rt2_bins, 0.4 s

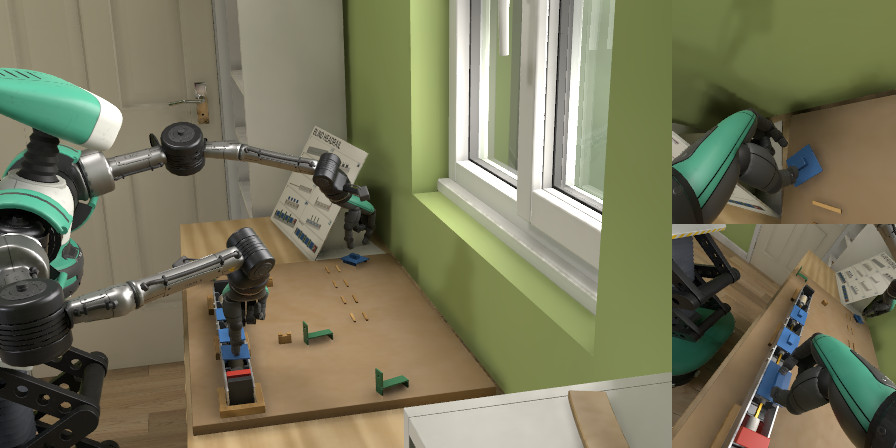R 436 -275 89, -8 0 -100, 0 100 0, 10, tips 15 29 124, 15 62 126, 7 45 63, -10 43 56, -22 41 51. L 765 251 69, -8 12 -99, -85 -53 1, 18, tips 15 -24 124, 15 -71 126, 6 -43 74, -10 -40 66, -22 -39 60. Base. Camera 387 -1554 686, 17 94 -30, 98 -19 -4

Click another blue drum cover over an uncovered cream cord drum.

0 129 128 124 128 128 128 255 128 128 128 128 128 128 128 128 128 128 128 128 128 128 128 128 128 128 128 128 128 207 128 128 128 128 128 128 128 128 128 128 128 128 128 128 128 128 128 128
